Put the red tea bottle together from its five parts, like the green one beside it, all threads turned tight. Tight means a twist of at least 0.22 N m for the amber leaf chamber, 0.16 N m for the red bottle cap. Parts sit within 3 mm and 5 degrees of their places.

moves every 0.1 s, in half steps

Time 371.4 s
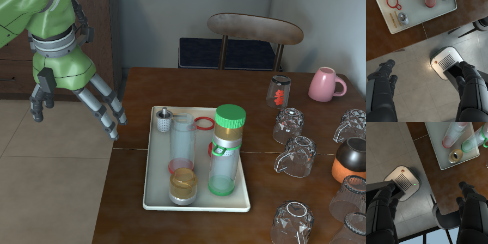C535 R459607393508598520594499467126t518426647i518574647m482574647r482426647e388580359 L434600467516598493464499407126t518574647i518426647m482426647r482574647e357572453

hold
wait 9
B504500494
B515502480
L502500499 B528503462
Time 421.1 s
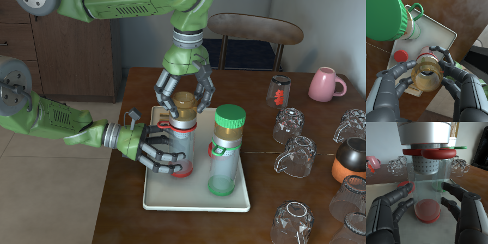C535 R505658435598517490490500401054t518465646i518535646m482535646r482465646e424591392 L506625435500600500406500467043t520529646i518471646m482469646r482531646e432569455

L497498499500608500500
L500498500500608500500t499479493
L498498501500608500500
L498498501500606500500
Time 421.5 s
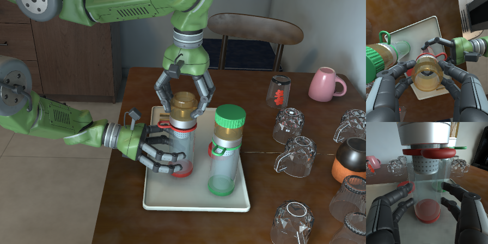C535 R505658435598517490490500401054t518465646i518535646m482535646r482465646e424591392 L506625435500600500406500534043t520529646i518471646m482469646r482531646e432572455

L497498499500608500500
L499498498500608500500
L499498498500608500500
L498498501500606500500
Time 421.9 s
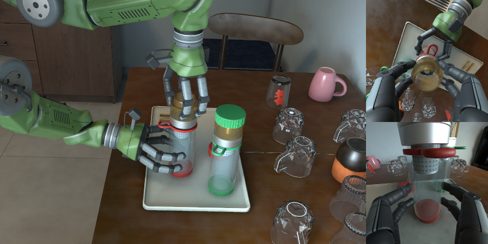C535 R505658435598518490490500401054t518465646i518535646m482535646r482465646e424591392 L506626435499600500466500594043t520529646i518471646m482469646r482531646e433575455

L498498501500606500500
L497498499499608498500
L497498499499608498500
L497498499502608499500
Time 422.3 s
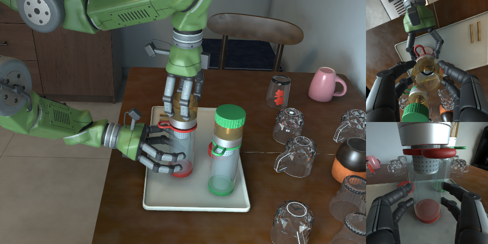C535 R505658435598518490490500401054t518465646i518535646m482535646r482465646e424591392 L506626435500600500542500591043t520529646i518471646m482469646r482531646e433578455

L499498498502606499500
L499498498500608500500
L499498498500608500500
L500498500500608500500
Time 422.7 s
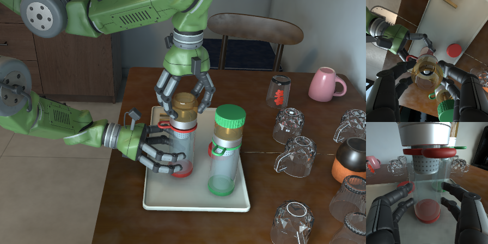C535 R505658435598518490489500401054t518465646i518535646m482535646r482465646e424591392 L506626435500600500594500535043t519529646i518471646m482469646r482531646e434581454

L497498499499606498500
L497498499499608498500
L497498499500608500500
L499498498500608500500
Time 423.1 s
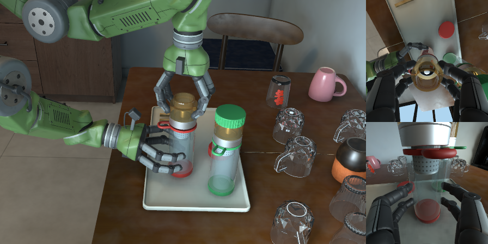C535 R505658435598518490490500401054t518465646i518535646m482535646r482465646e424591392 L506626435500600500595500467043t519529646i518471646m482469646r482531646e434583454

L499498498500600500500
L497498499500564500500
hold
Rt500523495 L497498499499504498500
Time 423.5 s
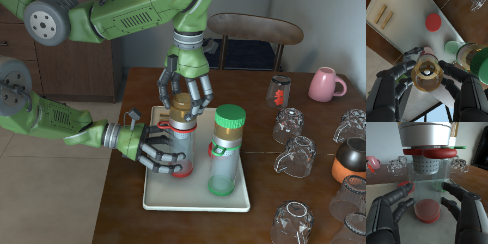C535 R505658435598518490490500401054t518465646i518535646m482535646r482465646e424591392 L506626435500600500569500427043t519529646i518471646m482469646r482531646e435585454

hold
hold
Lt499484495i501524492m501525492r501474492
L497498499500498500500t500494498i500509498m500509498r500491498
Lt500501500i500499500m500499500r500501500
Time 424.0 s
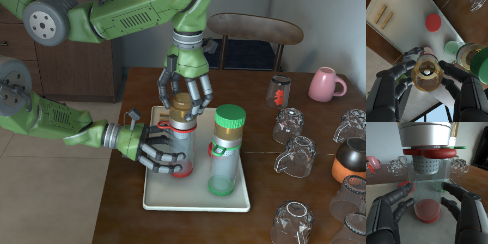C535 R505658435598517490490500401054t518465647i518535646m482535646r482465646e424591392 L506626435500600500569500428044t520530646i518470646m482468646r482532646e434585454

L497498499500494500500t500501500i500499500m500499500r500501500
L497498499500478500500t500502500i500499500m500499500r500502500
L497498499500456500500t500502500i500499500m500499500r500502500
L497498499500424500500t500505500i500495500m500496500r500505500
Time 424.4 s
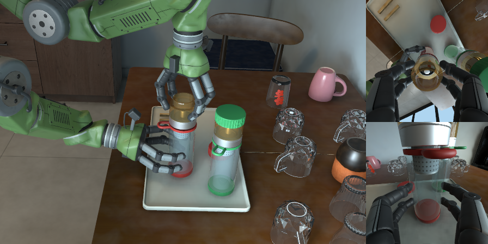C535 R505658435598517490490500401054t518465647i518535646m482535646r482465646e424591392 L506626435500600500584500445050t520533646i518467646m482466646r482534646e434584454

L498498501500400500500t499505500i500494500m500495500
L498500501500390500500i500494500m500497500r500503500
L498498501500388500500i500497500
L497498499500386500500i500499500
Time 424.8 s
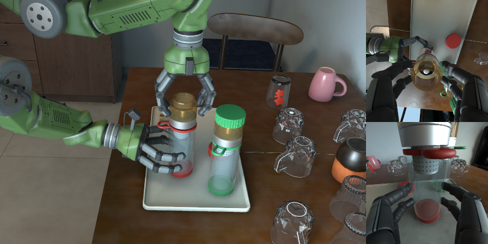C535 R505658435598517490490500401054t518465647i518535646m482535646r482465646e424591392 L506626435500600500598500522060t519537646i518462646m482462646r482537646e434581454

L499498498502386499500t500500501i500501500
L497500499502386499500
L497498499500386500500e498490501
L497498499500386500500
